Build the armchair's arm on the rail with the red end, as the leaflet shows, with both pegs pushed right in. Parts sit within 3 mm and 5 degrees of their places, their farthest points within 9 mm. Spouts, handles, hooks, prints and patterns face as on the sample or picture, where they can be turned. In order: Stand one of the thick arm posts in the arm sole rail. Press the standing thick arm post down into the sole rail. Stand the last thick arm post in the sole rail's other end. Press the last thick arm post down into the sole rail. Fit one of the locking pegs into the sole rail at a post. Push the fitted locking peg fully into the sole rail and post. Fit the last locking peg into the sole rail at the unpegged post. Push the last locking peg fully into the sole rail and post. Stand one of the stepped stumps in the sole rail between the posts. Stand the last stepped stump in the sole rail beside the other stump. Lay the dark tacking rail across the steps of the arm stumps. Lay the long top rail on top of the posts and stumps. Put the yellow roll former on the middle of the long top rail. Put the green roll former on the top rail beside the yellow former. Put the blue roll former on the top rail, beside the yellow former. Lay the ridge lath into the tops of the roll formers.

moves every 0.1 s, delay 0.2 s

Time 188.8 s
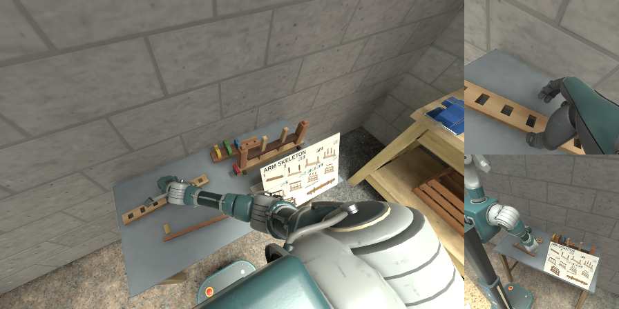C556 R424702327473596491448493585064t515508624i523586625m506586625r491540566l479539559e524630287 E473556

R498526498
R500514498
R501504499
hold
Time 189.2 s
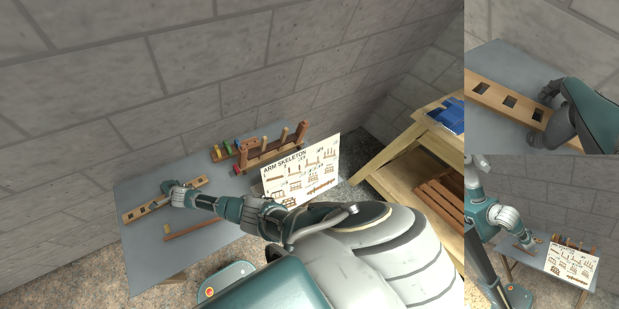C556 R423713327473596491447493585064t515508624i523586625m506586625r491540566l479539559e517629284 E473556

hold
Rt500504500i500497500m500497500
Rt499506500i500495500m500495500
Rm500495500
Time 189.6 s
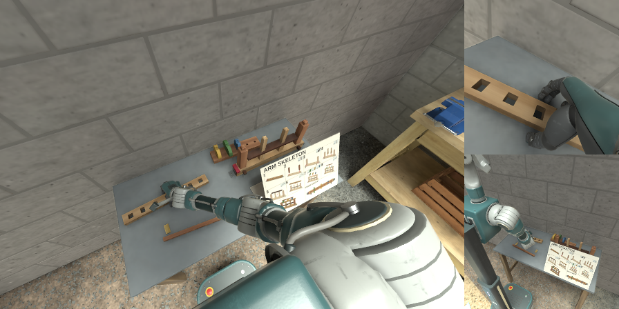C556 R423713328473596491447493585063t516508624i523586625m506586625r491540566l479539559e517629285 E473556

Rt499505500i500495500m500495500
Rt500505500i500495500m500495500
Ri500495500m500495500
Rt500504500i500495500m500495500
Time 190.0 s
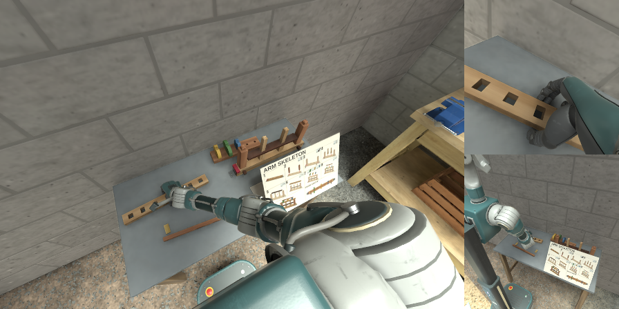C556 R423713328473596491447493585052t515513624i523579625m506580625r491540566l479539559e517629285 E473556

Rt499504500i500501500m500495500
Rt499504500m500495500
Rt499504500m500499500
Rt500511498i500493499m500494498r500500499l500500499
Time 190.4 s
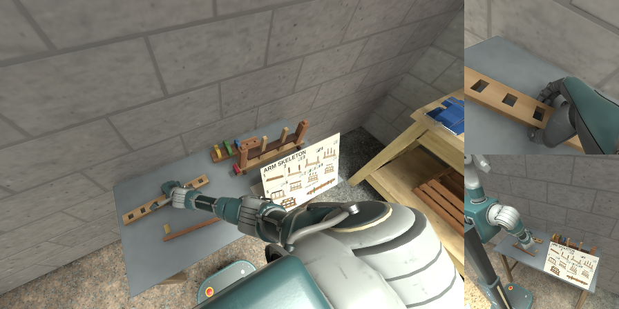C556 R423713328473596491447493585046t515516624i523578625m506575626r491540566l479539559e517629285 E473556

Rt501523495i499486498m500489496r500500497l500500497
R500498499t503532491i499482496m499483494l501500497
R499488499i499484497r500500497
R499475499t503532491i499483497m499482495r500500497l501501498e515499508
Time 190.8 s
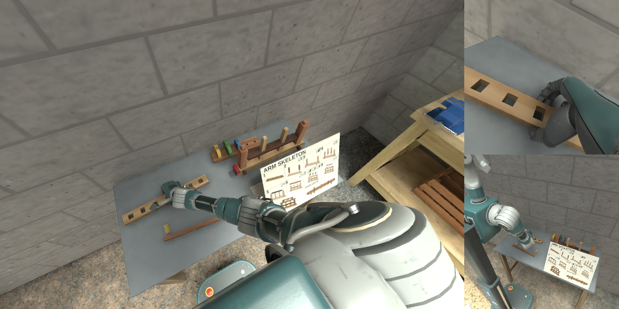C556 R423713328473596491447493585041t515518624i523575625m507574625r491540564l479539557e517629284 E473556

R499467499l500500498e518498511
R500467499m500483494r499500497l500500498
R500478499t503533490i498485496r499500497l500500498
hold
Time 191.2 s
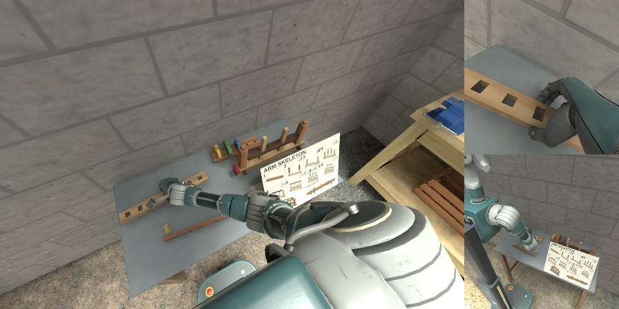C556 R423701327473596491447493585041t515518624i524574625m506573625r491540561l479540555e524629288 E473556

R499499499r500501497l500501498
hold
hold
Rr500501499l500501499
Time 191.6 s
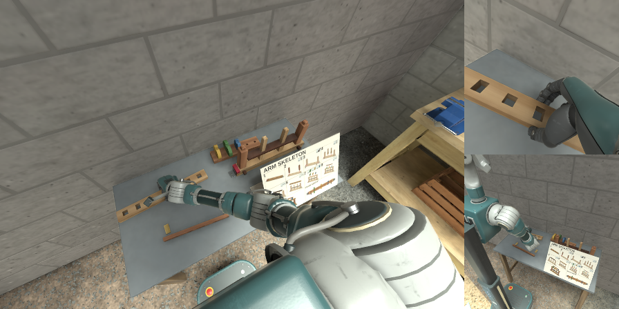C556 R423699328473596491447493585041t515518624i523574625m507573625r490541557l478541552e525629288 E473556

R500491499
R501476500
R504461501r500502499
R508452503500501500500
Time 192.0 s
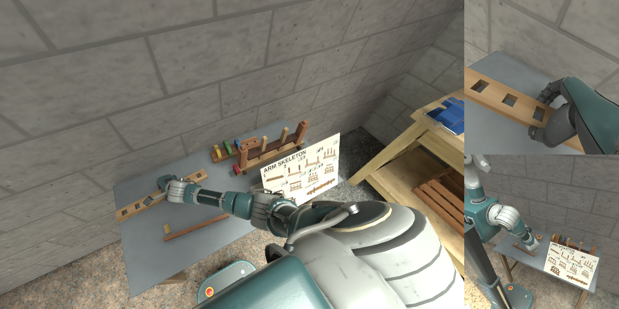C556 R424695328473596491447493585041t515518624i523574625m507573625r490541557l478542551e527629289 E473556

R512449505e520492517
R517449507e522490520
R523451510500501499500e525488519
R530455513
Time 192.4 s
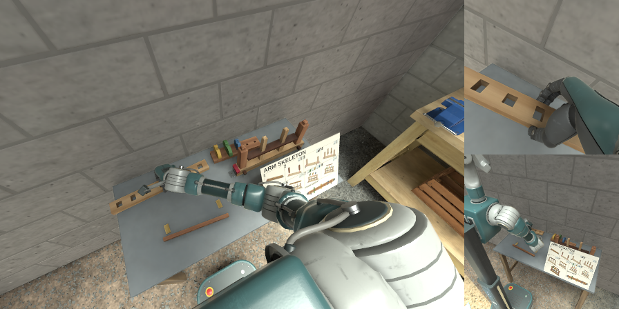C556 R429673330473596491448493585041t515518624i523574625m507573625r490543556l478542551e536626295 E473556

R535461516
R539467518
R543472520
R545477521500501500500
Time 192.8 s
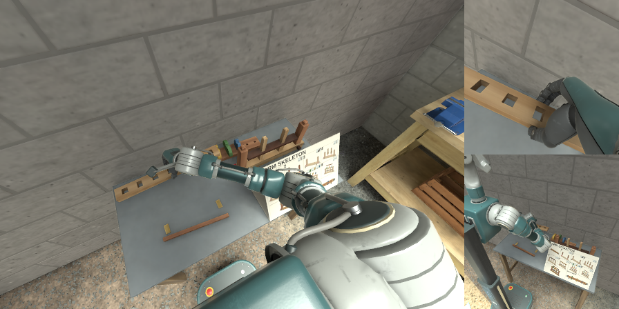C556 R443657338473596492449493586041t516518624i523574625m507573625r490543556l478542551e550620302 E473556

R547482521e542476509
R548486521
R548489522
R548492522499501499500
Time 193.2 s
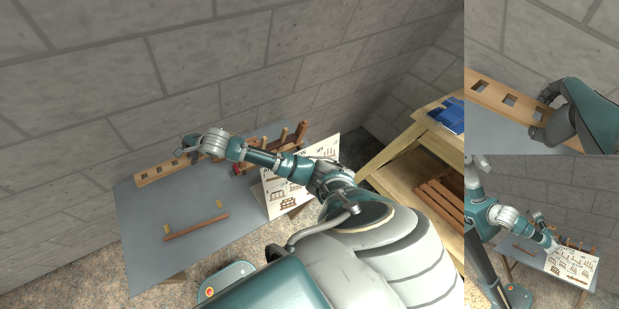C556 R463649348473596492449493586041t516518624i523574625m507573625r490543556l478542551e568610305 E473556

R549495522
R549497523
R550498523
R550499522500501500500
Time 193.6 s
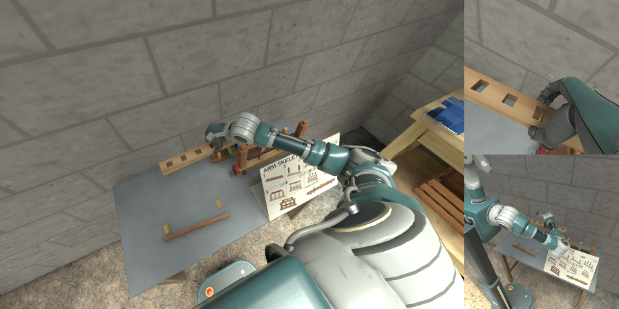C556 R487647360474596491450495587041t516518624i523574625m507573625r490543556l478542551e584599305 E473556

R549499522
R549500522
R549500522
R549502521500501499500
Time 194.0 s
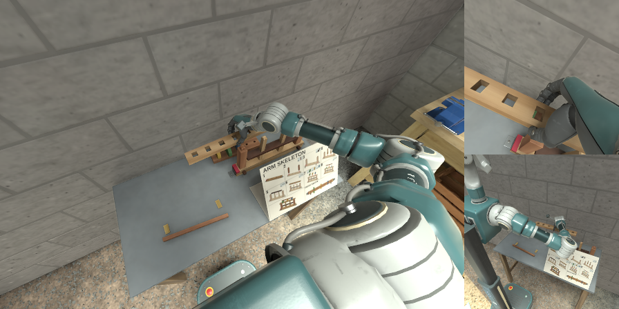C556 R506647370473596491451494587041t516518624i523574625m507573625r490543556l478542551e595586303 E473556

R549503521
R549503522
R548505522
R546508520500501500500
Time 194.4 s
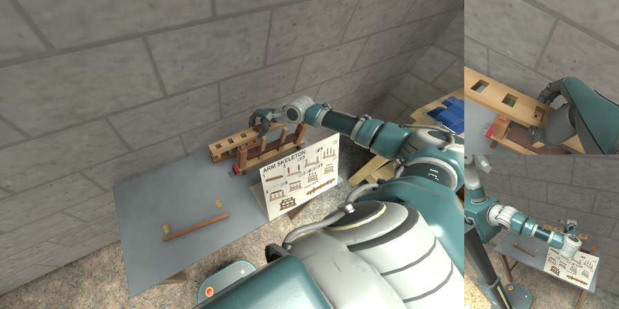C556 R528648380474596491452495588041t516518624i523574625m507573625r490543556l478542551e600578301 E473556

R539511516
R528514511
R515512505
R505505501
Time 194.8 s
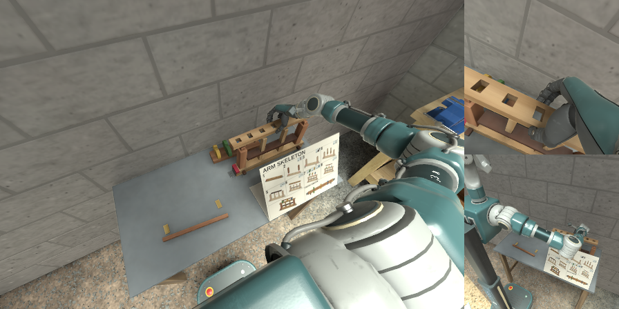C556 R545655389474596491453495588041t516518624i523574625m507573625r490543556l478542551e599581300 E473556

R500499499
hold
hold
hold
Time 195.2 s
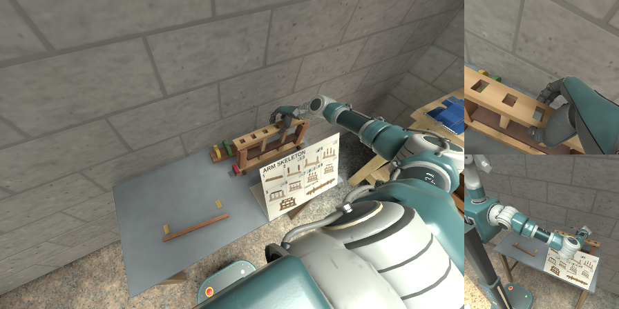C556 R546655390474596492453495588041t516518624i523574625m507573625r490543556l478542551e598583300 E473556

R500508499499500500500e495505503
R501516499498501501500
R500516499
R499511499
R500505498
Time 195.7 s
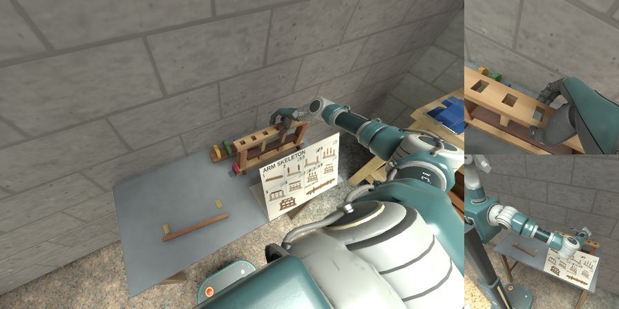C556 R547661390473596490454496588041t516518624i523574625m507573625r490543556l478542551e596586301 E473556

hold
hold
hold
hold
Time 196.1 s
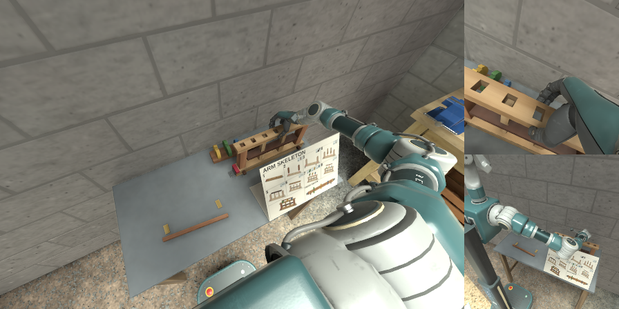C556 R547663390473596490454496588041t516518624i523574625m507573625r490543556l478542551e595587301 E473556

Rt504533490m499484495
R499497498
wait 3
R499505498
R499511498500499500500
R499508498
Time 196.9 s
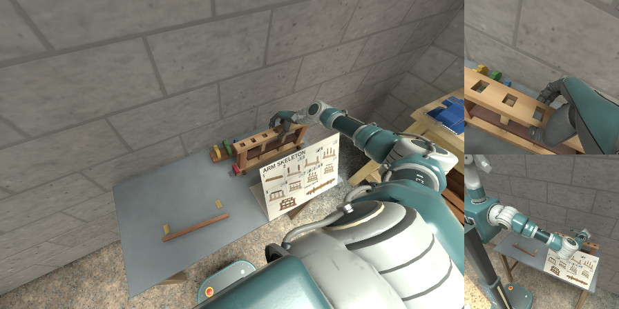C556 R547663390473596490453496588041t516518624i523574625m506573625r490543556l478542551e595587301 E473556

R499502498
hold
hold
R499501498t502517497i500492499m499491498
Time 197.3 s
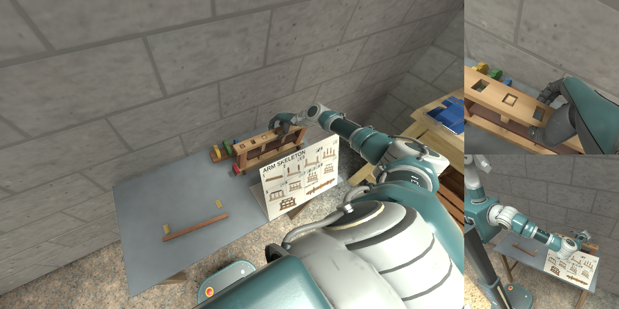C556 R547665390473596490453496588041t516518624i523574625m506574625r490543556l478542551e594589302 E473556

Rt500499500i500499500m500499500
Ri500501500m500501500
Rt500499500i500502500m500502500
Rt500499500i500502500m500502500
Rt500498500i500503500m500503500
Rt500492500i500508500m500508500r500498504l501498502
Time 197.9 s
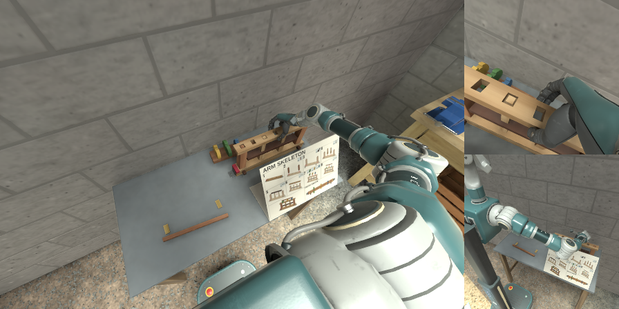C556 R547666390473596490453496588046t516515624i524576625m506576626r490543556l478542551e594589301 E473556

Rt500493500i500508500m500508500l500499503
Rt499496500i500505500r500498507l501498506
hold
R499493498l500500503
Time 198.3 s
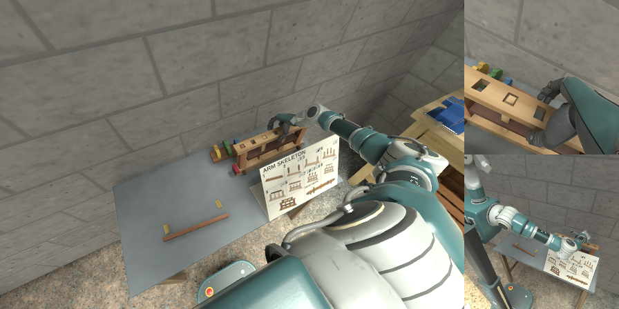C556 R547666390473596490453496588060t516508625i524584625m506584626r490541560l478540555e594589301 E473556

R499482498r500500502l500500502
R500470499r500500502l500500502
R500461499
R499459498r500500502
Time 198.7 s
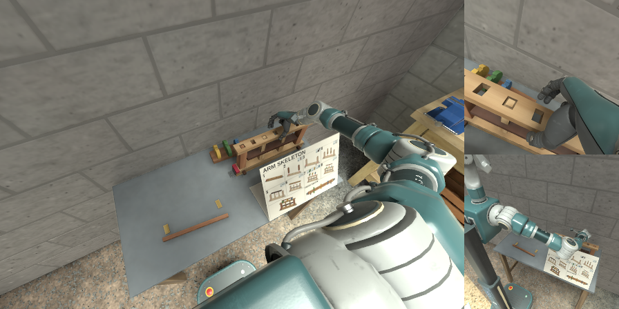C556 R547659390473596490453496588060t515509624i524584625m506584626r490541564l478539558e597585301 E473556

R499463498
R499474499
R499488499
hold
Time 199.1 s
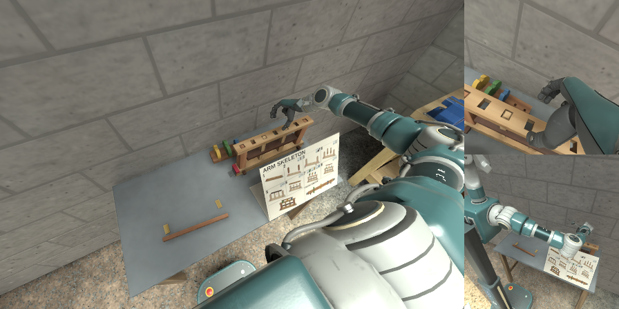C556 R547644390473596490453496588060t515509624i524584625m506584626r490541566l479539559e601576301 E473556

hold
hold
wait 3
R499500498 B503499498
B510498492
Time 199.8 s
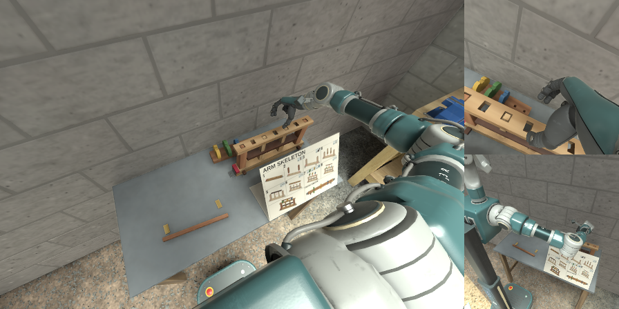C556 R547644390473596490453496588060t515509624i524584625m506584626r490541566l479539559e601576301 E473556

B520496484
B530494476
B539492469
B545490464
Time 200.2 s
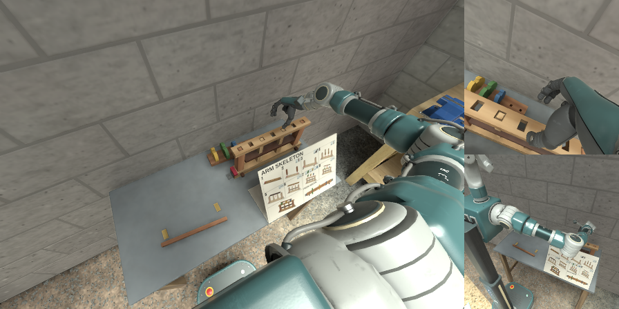C556 R547644390473596490453496588060t515509624i524584625m506584626r490541566l479539559e600576301 E473556

R499500500 B548489461
B549489461
B547490462
B543491465
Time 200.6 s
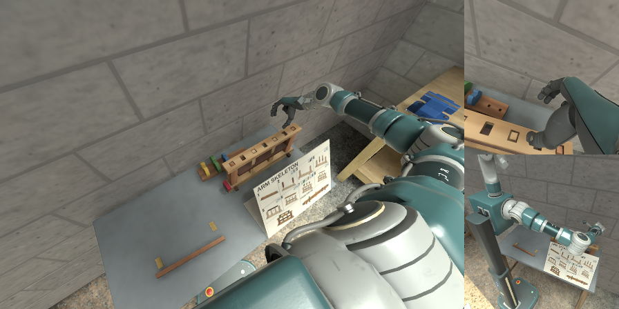C556 R547644390473596490453496588060t515509624i524584625m506584626r490541566l479539559e601576301 E473556

B536492470
B528494477
B518496485
B508498493
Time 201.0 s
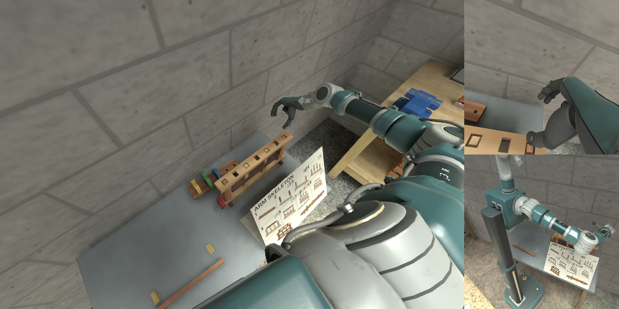C556 R547644389473596490453496588060t515509624i524584625m506584626r490541566l479539559e601575299 E473556

hold
hold
hold
hold
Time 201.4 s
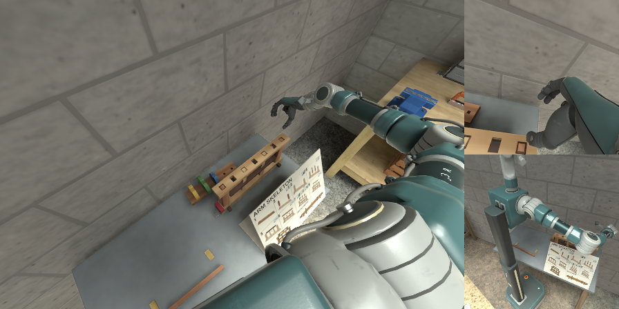C556 R547644389473596490453496588060t515509624i524584625m506584626r490541566l479539559e601575300 E473556

hold
hold
hold
hold
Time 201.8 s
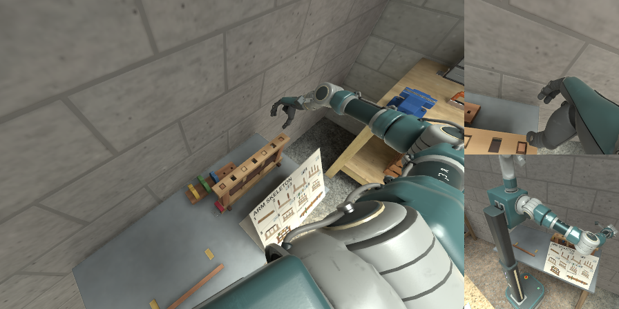C556 R547644390473596490453496588060t515509624i524584625m506584626r490541566l479539559e601576300 E473556

R489502492500495499500t500504500i500495500m500495500
R478506487501489499500t500510500i500490500m500490500
R473508485501487498500t500512500i500488500m500488500
R474507485501487498500t500510500i500495500m500494500
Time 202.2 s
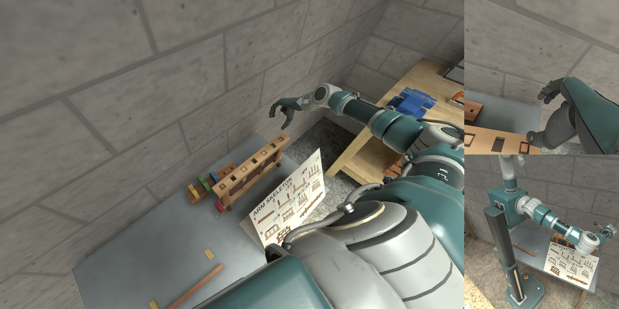C556 R542646387475596488446496584053t515512625i524580625m506580626r490541566l479539559e600578301 E473556

R473507484501487498500t500503500i500496500m500496500
R472508482501486498500t500499500i500499500
R469509481501485498500t500504499i500496500m500496499r500500499
R465511479501483499500t500502500i500499500m500499500r500499500
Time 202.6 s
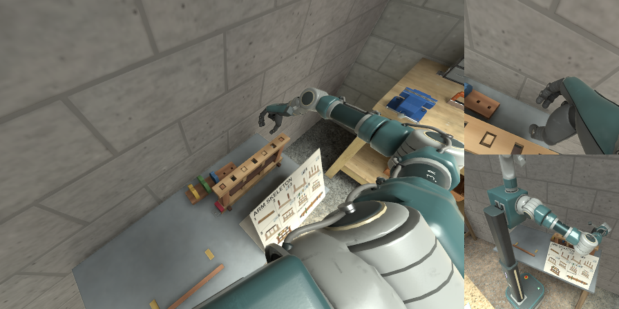C556 R530650379481597484428497569037t515520625i524572625m506572626r490541566l479539559e597582302 E473556

R463511478502482499500t500505499i500498500m500498499
R463511478502482498500t500499500i500501500m500501500
R463511478502481498500t500499500
R463512478502481498500r500501500
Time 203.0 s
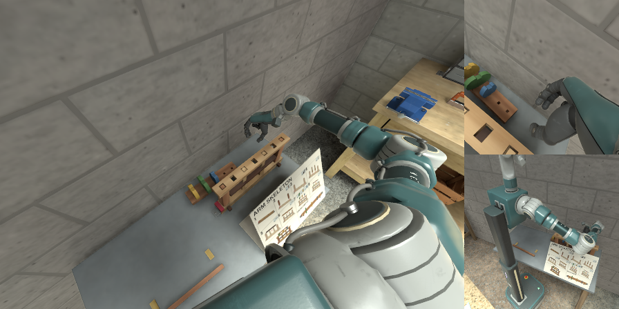C556 R514655370488598483412498547032t515523624i524571625m506570625r490540566l479539559e591589305 E473556

R464513478502482499500e480514509
R464512478502482499500
R464512478503482499500
R464512478503482499500
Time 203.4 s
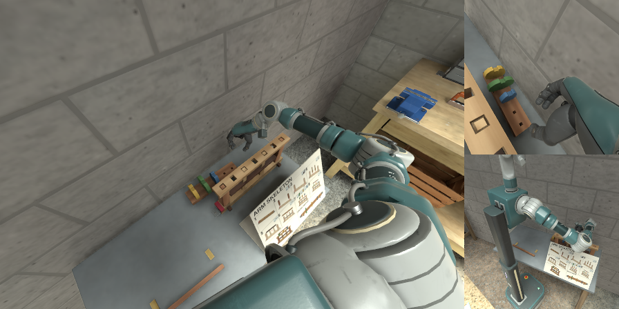C556 R501660362494598483403498524034t515522624i524571625m506571625r490540566l479539559e582596308 E473556

R465513478502482499500
R464513478502482500500
R464513478502482500500
R465514478503482500500
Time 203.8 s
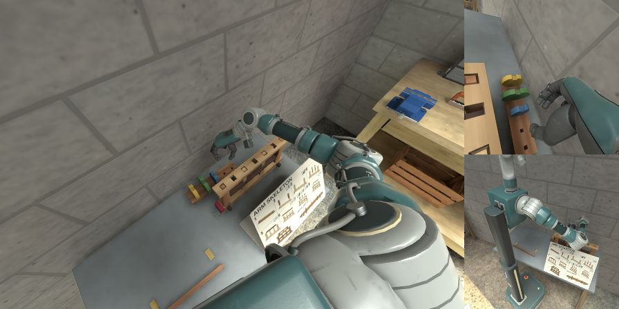C556 R486666352499599486400499496034t515522624i524571625m506571625r490541566l479539559e571603311 E473556

R465515477503482500500
R466515478503482500500
R466516478502482500500
R466517479502482500500
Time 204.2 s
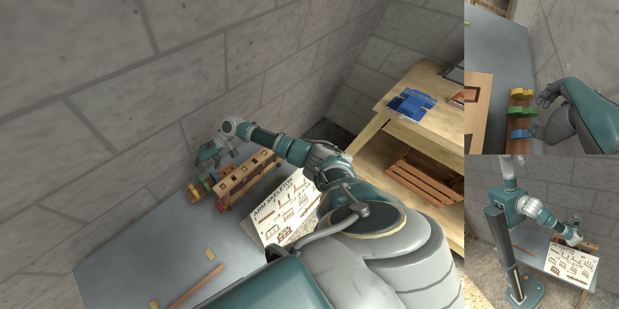C556 R470674342503600491406499466034t515522624i524571625m506571625r490541566l479539559e557608313 E473556

R468518480503482501500
R471519481503483501500
R479519485502486501500
R487516491501490501500
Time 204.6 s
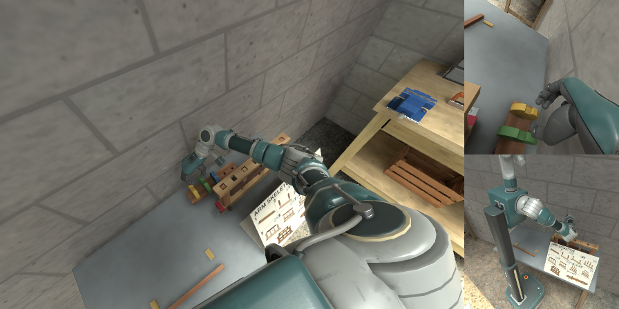C556 R458681334504600494417500445034t515522624i524571625m506571625r490541566l479539559e541612313 E473556

R495510495501495500500
hold
hold
hold
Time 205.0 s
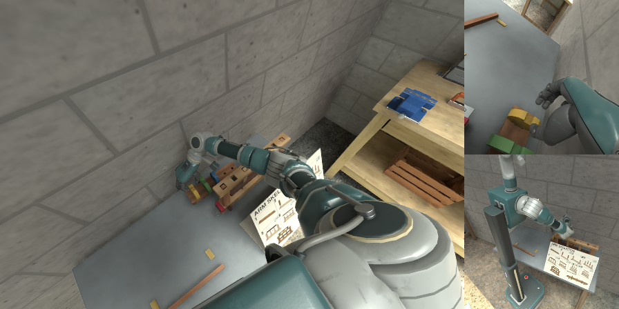C556 R455686332504600496422500437034t515522624i524571625m506571625r490541566l479539559e536613312 E473556

R499515499500500501500
R498530499
R498532498499500500500
R499525499
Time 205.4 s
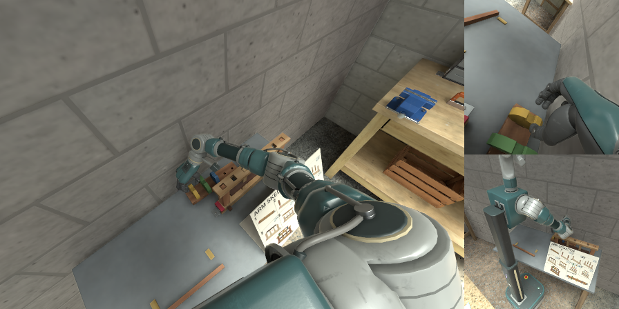C556 R455693332503600496422500437034t515522624i524571625m506571625r490541566l479539559e532615310 E473556

R500514499
hold
hold
hold
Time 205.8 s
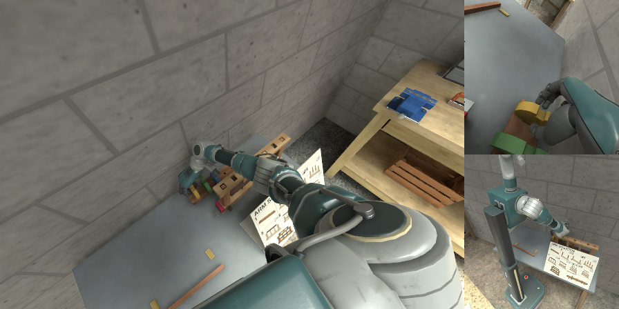C556 R455699333503600495422499437034t515522624i524571625m506571625r490541566l479539559e527616308 E473556

hold
Rt500505500i500495500m500495500
hold
Ri500495500m500495500
Rt500504500i500495500m500495500
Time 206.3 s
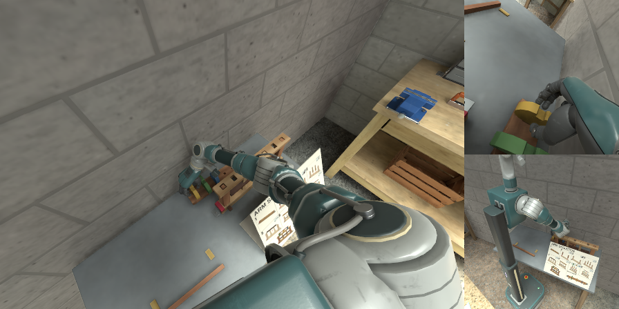C556 R455699333503600495422499437028t515525624i524568625m506568625r490541566l479539559e527616308 E473556

Rt500503500i500495500m500495500
Rt500503500i500495500m500495500
Rt500504500i500495500m500495500
Rt500504500i500495500m500495500
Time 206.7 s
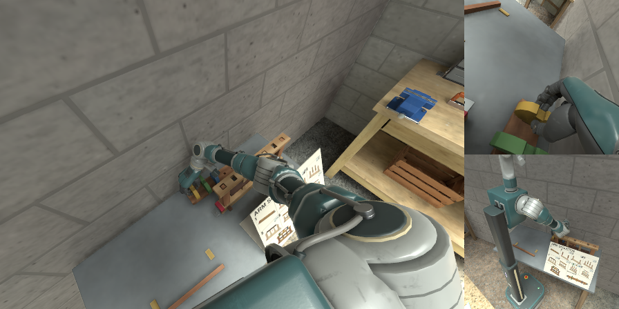C556 R455699333503600495422499437018t515529624i524562625m506562625r490541566l479539559e527616308 E473556

Rt500499500i500494500m500495500
R500500499t500505499i499497499m500498499
Rt501516495i499494497m499494497r500500497l500500498
Rt503526491i498491496m499492495
